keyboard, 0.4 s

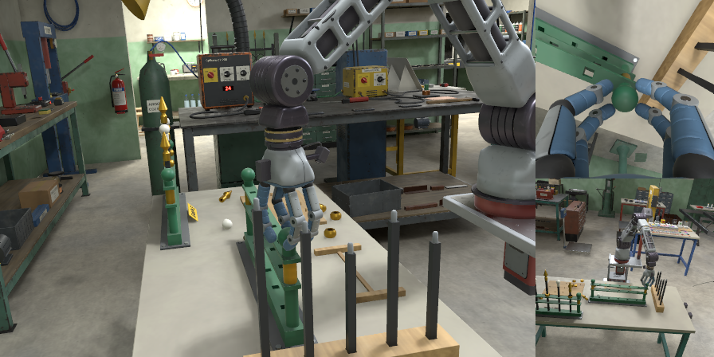R 18 302 746, 0 100 0, 61 0 -79, 27, tips 18 -21 146, 18 22 147, -18 22 147, -18 -21 147. Base. Camera 505, -1 26 96, 100 5 0

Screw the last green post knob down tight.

> q47
